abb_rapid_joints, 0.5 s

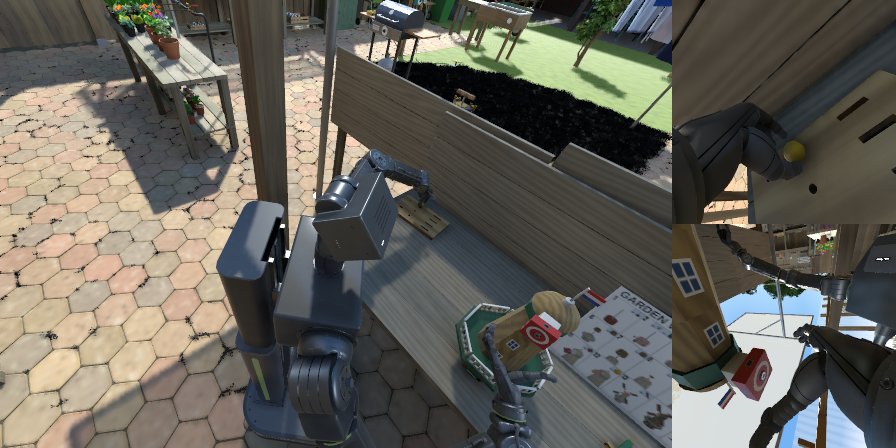R joints 30 30 -24 99 -26 57 -22, 510 -73 1077, 51 53 68, -71 70 -2, 81, tips 13 -31 89, 18 110 90, 3 111 91, -10 111 88, -26 106 69. L joints 89 80 -119 61 76 -33 48, 453 705 782, 0 0 -100, -64 -77 0, 24, tips 13 -14 105, 13 -65 105, 6 -37 62, -8 -34 56, -18 -33 50. Torso joints 639. Base. Camera 56 -346 1675, 0 68 -73, 99 11 10
T_ROB_R: MoveAbsJ [29.6,29.5,-23.5,99.1,-25.8,56.8,-21.8], vmax, fine, tool0;
T_ROB_R: g_MoveTo 80.6;
T_ROB_R: Set_thumb [12.9,-31.2,89.0];
T_ROB_R: Set_index [17.5,110.0,89.6];
T_ROB_R: Set_middle [3.2,110.5,91.2];
T_ROB_R: Set_ring [-10.1,111.1,87.7];
T_ROB_R: Set_little [-26.0,105.7,69.1];
T_ROB_L: MoveAbsJ [88.7,80.3,-119.3,61.0,76.0,-32.9,47.9], vmax, fine, tool0;
T_ROB_L: g_MoveTo 24.2;
T_ROB_L: Set_thumb [12.8,-14.0,104.6];
T_ROB_L: Set_index [12.6,-64.6,105.3];
T_ROB_L: Set_middle [5.6,-37.1,61.8];
T_ROB_L: Set_ring [-7.9,-34.0,55.6];
T_ROB_L: Set_little [-17.7,-33.1,49.9];
Set_torso [639.1];
Set_base [0.0,0.0,0.0];

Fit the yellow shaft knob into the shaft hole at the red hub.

T_ROB_L: MoveAbsJ [86.5,79.1,-119.8,59.5,77.0,-30.8,48.5], vmax, fine, tool0;
